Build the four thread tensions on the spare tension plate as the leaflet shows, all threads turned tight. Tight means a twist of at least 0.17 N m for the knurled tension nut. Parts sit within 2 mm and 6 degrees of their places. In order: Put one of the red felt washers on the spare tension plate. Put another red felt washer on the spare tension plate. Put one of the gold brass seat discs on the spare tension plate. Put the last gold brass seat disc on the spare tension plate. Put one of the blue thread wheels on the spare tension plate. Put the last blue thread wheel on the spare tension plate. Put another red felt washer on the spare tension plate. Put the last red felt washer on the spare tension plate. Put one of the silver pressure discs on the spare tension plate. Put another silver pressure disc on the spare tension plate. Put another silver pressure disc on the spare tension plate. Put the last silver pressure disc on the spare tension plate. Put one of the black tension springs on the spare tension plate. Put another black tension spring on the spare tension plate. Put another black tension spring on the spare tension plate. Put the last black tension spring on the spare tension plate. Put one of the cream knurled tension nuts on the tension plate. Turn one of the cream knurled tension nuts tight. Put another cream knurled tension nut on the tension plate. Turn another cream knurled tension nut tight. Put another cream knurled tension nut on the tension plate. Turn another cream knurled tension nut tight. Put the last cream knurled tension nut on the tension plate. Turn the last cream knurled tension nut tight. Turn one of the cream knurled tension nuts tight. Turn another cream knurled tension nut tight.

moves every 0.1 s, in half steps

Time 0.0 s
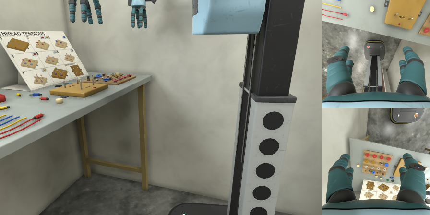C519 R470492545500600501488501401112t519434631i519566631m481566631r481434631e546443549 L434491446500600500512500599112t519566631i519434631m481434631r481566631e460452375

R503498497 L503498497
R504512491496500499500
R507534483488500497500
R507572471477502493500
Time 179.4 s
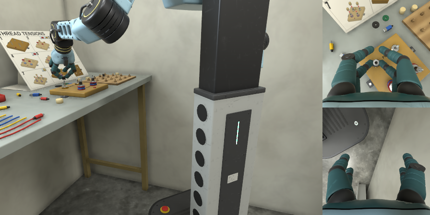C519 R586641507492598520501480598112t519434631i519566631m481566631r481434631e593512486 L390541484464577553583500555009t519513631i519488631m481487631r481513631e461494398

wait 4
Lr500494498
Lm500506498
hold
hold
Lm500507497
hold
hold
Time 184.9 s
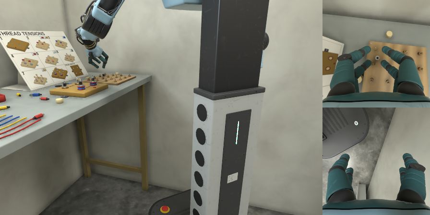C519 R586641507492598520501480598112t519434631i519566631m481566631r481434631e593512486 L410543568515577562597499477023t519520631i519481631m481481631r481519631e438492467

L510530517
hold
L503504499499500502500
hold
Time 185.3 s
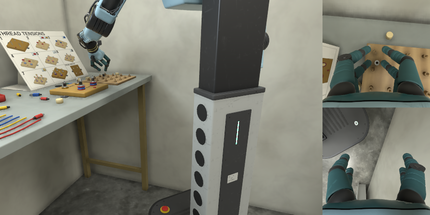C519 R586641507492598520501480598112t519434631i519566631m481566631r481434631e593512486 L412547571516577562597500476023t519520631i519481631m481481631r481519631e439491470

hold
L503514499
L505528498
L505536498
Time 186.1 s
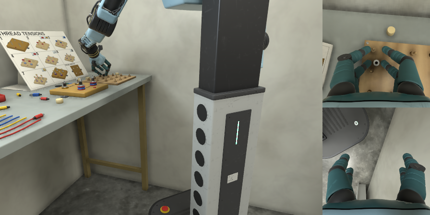C519 R586641507492598520501480598112t519434631i519566631m481566631r481434631e593512486 L412554571516577562597500475023t519520631i519481631m481481631r481519631e441491473

hold
hold
Lt500495500i500505500m500505500r500496501
hold
Lt500495500i500505500m500505500r500496500
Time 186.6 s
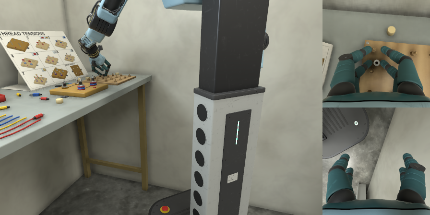C519 R586641507492598520501480598112t519434631i519566631m481566631r481434631e593512486 L412554571516577562597500475016t519516631i519484631m481484631r481517631e441491473

Lt500498499i500503499m500503499r500497499
Lt500495498i500508497m500507497r500492497
Lm500507497r500492497
hold
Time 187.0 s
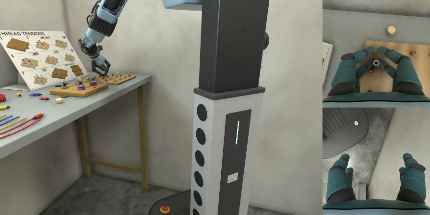C519 R586641507492598520501480598112t519434631i519566631m481566631r481434631e593512486 L412554571516577562597500475004t519511630i519491629m481487630r481514631e441491473

hold
hold
L503492499
L503484499
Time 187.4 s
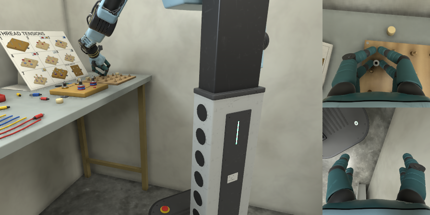C519 R586641507492598520501480598112t519434631i519566631m481566631r481434631e593512486 L412554571516577562597500475001t519510629i519493628m481487630r481514631e441491473

L503468499
L500454494
L495434474500498500500
L491422447501492498500
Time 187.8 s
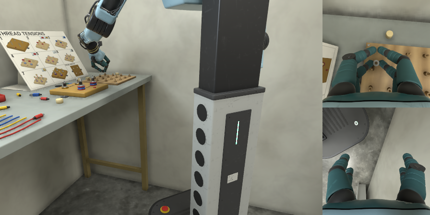C519 R586641507492598520501480598112t519434631i519566631m481566631r481434631e593512486 L412547570515577562597500476001t519510629i519493628m481487630r481514631e439492469

L482424409503480499500
L477438379500468500500
L474456359500456500500
L473468352501448498500
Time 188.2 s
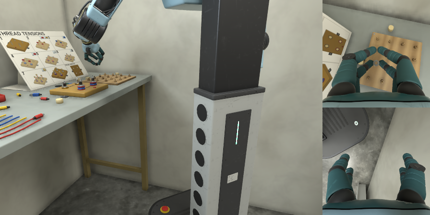C519 R586641507492598520501480598112t519434631i519566631m481566631r481434631e593512486 L407535551504577564600501493001t519510629i519493628m481487630r481514631e436496446

L471480351501442498500
L471490351501440498500
L473502352500440500500
L471510355500442500500
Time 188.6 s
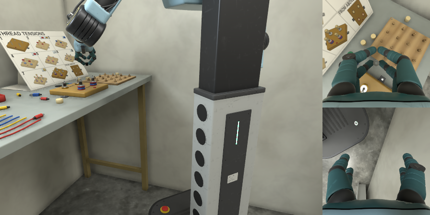C519 R586641507492598520501480598112t519434631i519566631m481566631r481434631e593512486 L402533525482576562596499528001t519510629i519493628m481487630r481514630e442497421

L474520369497448501500
L476530392497456501500
L485538430497470501500
L491542462
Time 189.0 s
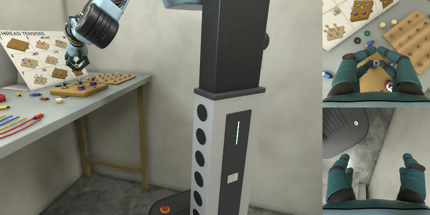C519 R586641507492598520501480598112t519434631i519566631m481566631r481434631e593512486 L397537505466576555585500553001t519510629i519493628m481487630r481514630e453498409

L497532486498492499500
L500516496
hold
hold
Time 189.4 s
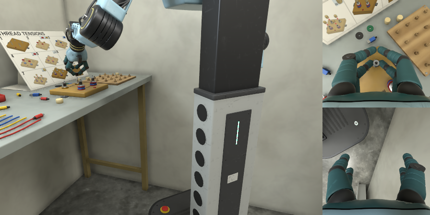C519 R586641507492598520501480598112t519434631i519566631m481566631r481434631e593512486 L397541503465577554583500555001t519510629i519493628m481487630r481514630e455499408

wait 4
L502500501
L500502500
L500506500
L501508498
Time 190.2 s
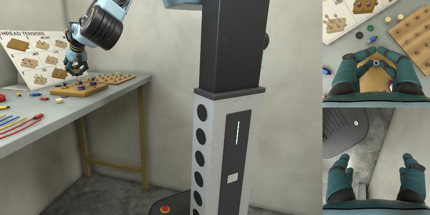C519 R586641507492598520501480598112t519434631i519566631m481566631r481434631e593512486 L396542503465577553583500555001t519510629i519493628m481487630r481514630e455499409

L503510499
L503510499
L502512501
L502514501
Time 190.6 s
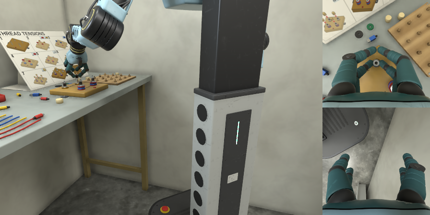C519 R586641507492598520501480598112t519434631i519566631m481566631r481434631e593512486 L396544503465577553583500555001t519510629i519493628m481487630r481514630e456500409

L502516501
L503516499
L503514499
L501512498
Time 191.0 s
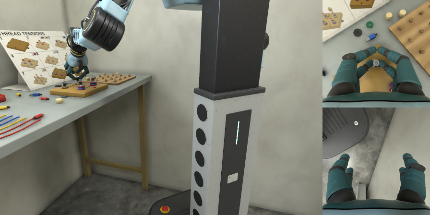C519 R586641507492598520501480598112t519434631i519566631m481566631r481434631e593512486 L397547503465577553583500555001t519510629i519493628m481487630r481514630e456500409

L500510500
L500508500
L502506501
hold
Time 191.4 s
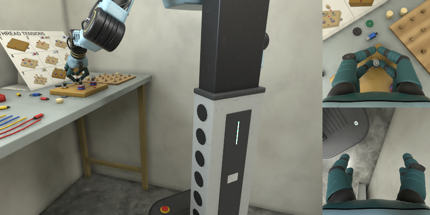C519 R586641507492598520501480598112t519434631i519566631m481566631r481434631e593512486 L396549504465577553583500555001t519510629i519493628m481487630r481514630e456500410

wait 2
L501498498m500506498
L501496498t500503501i500496501m500502499r500498499
Lt500510501i500488502m500495500r500505500
L502492501t500513502i500484503m500490501r500510501
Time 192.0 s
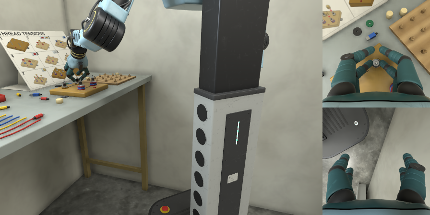C519 R586641507492598520501480598112t519434631i519566631m481566631r481434631e593512486 L396548503465577553583500555013t519516630i519486630m481484630r481516630e457500410

L502478501t500511501i500486502m500489501r500511501
L503462499m500493501r500507501e491492490
L502442490i500496500r500503500e490486483
L502430477500496500500m500499500e495484474
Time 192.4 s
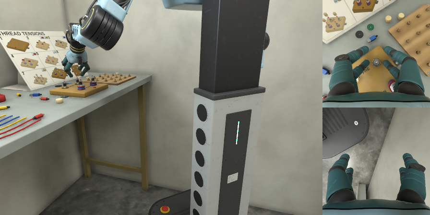C519 R586641507492598520501480598112t519434631i519566631m481566631r481434631e594512486 L397541503465577553583500556032t519524631i519476631m481476631r481524631e455499408

L504434446500486500500e522484459
L505450412500474500500e553484448
L506470386500462500500e580486444
L507484374499452502500e596488452
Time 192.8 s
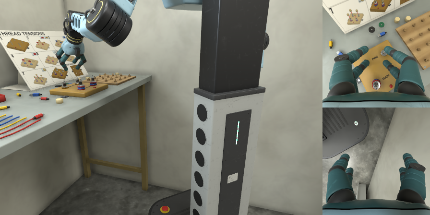C519 R586641507492598520501480598112t519434631i519566631m481566631r481434631e593512486 L397533487457577547573499568033t519525631i519475631m481476631r481524631e463496400

L506496371499446502500
L506504371499442502500
L504514370498440499500
L505522373498438499500e604496504
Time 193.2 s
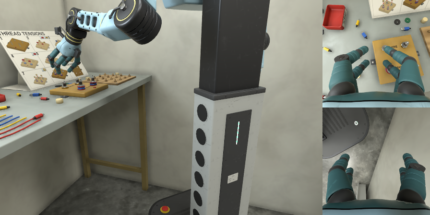C519 R586641507492598520501480598112t519434631i519566631m481566631r481434631e594512486 L397534464443577530546499589033t519525631i519475631m481476631r481524631e481495395

L506534382498440499500e591500514
L505544395497446501500
L505556422497452501500
L504560452497460501500
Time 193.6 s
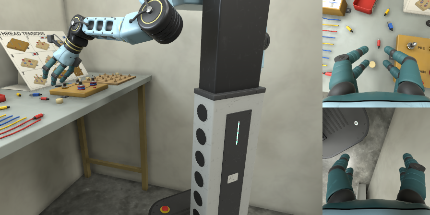C519 R586641507492598520501480598112t519434631i519566631m481566631r481434631e594512486 L398541447437577511516500599033t519525631i519475631m481476631r481524631e495495398

L502556477500474500500
L501546492500486500500
L501528498
hold
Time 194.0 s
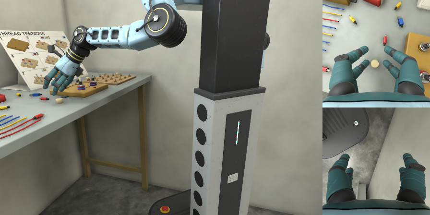C519 R586641507492598520501480598112t519434631i519566631m481566631r481434631e594512486 L398549445436577505508499600033t519525631i519475631m481476631r481524631e499499404

L502504501
hold
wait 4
L497500501
hold
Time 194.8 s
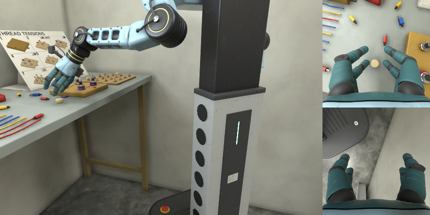C519 R586641507492598520501480598112t519434631i519566631m481566631r481434631e594512486 L398549445436577505508500600033t519525631i519475631m481476631r481524631e499499405

hold
hold
hold
L501514496e500498496
L503528493e501498498
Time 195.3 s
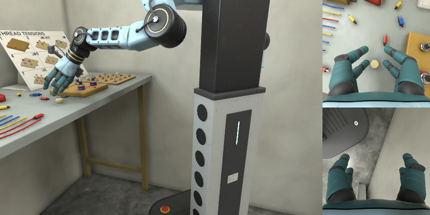C519 R586641507492598520501480598112t519434631i519566631m481566631r481434631e594512486 L398549445436577505507500600033t519525631i519475631m481476631r481524631e499499405

L503536493e502500501
L503534497e502502505
L503522499
hold
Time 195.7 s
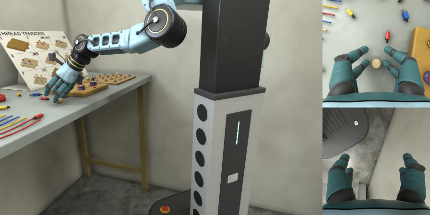C519 R586641507492598520501480598112t519434631i519566631m481566631r481434631e594512486 L398555444436577505508499600033t519525631i519475631m481476631r481524631e499499405

L500502500
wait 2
L501500498t500495500i500505500m500506500r500495500
hold
L503500499t500495500i500505500m500506500r500495500
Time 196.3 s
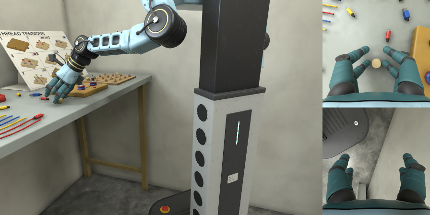C519 R586641507492598520501480598112t519434631i519566631m481566631r481434631e594512486 L398556444436577505508500600026t519521631i519478631m481479631r481521631e499499405

Lt500495500i500505500m500505500r500495500
Lt500498500i500502500m500501500r500498500
L500500500t500498499i500504499m500506498r500494498
Lt500496498i500508497m500511496r500490496
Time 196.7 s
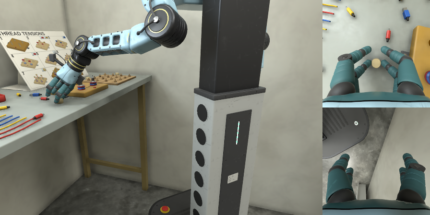C519 R586641507492598520501480598112t519434631i519566631m481566631r481434631e594512486 L398556444436577505508500600019t519517631i519482631m481481632r481519631e499499405

hold
L500492500t500497499
L500486500
L502478501
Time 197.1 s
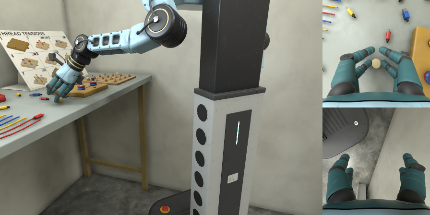C519 R586641507492598520501480598112t519434631i519566631m481566631r481434631e594512486 L398555444436577505507500600008t519513629i519489628m481482631r481518631e499499405

L502472501
L501458503500502500500
L499444502500504500500
L496428511500514500500e481480462
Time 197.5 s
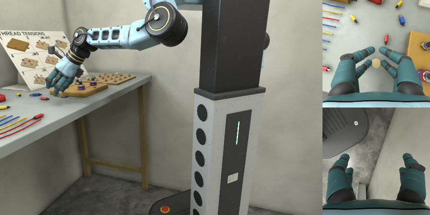C519 R586641507492598520501480598112t519434631i519566631m481566631r481434631e594512486 L398548444436577506508500600007t519513629i519490628m481482631r481518631e500498403

L493422523500526500500e466474450
L487428549500538500500e444478450
L481442574500546500500e425484462
Re497500501 L476458594500554500500e407490470
